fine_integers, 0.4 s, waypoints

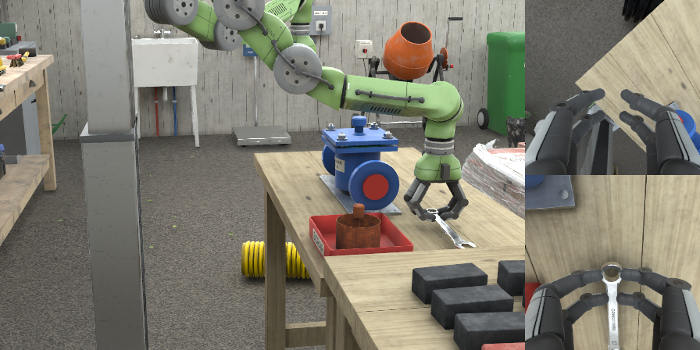R 571 -267 821, 1 0 -100, 100 -4 1, 19, tips 18 -18 130, 18 17 130, -18 12 129, -18 -13 129. L 409 420 1019, 0 0 -100, 74 -67 0, 22, tips 18 19 147, 18 -19 147, -18 -19 146, -18 19 146. Base. Camera 0 -1634 1315, 14 95 -26, 99 -14 -1
57141,-26736,82109,22671,21712,74,1886,1767,-1790,13010,1842,1695,12978,-1842,1247,12918,-1842,-1306,12919,40872,41962,101938,-28696,-12718,-44,2152,1819,1878,14653,1842,-1874,14689,-1842,-1893,14629,-1842,1862,14604,0,0,0

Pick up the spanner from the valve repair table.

57205,-26731,83219,22666,21712,15,413,1823,-223,12044,1842,-801,11277,-1842,-1092,11286,-1842,979,11450,40902,41951,101916,-28696,-12717,-36,2113,1851,1827,14668,1842,-1867,14646,-1842,-1875,14661,-1842,1869,14654,-19,-8,1
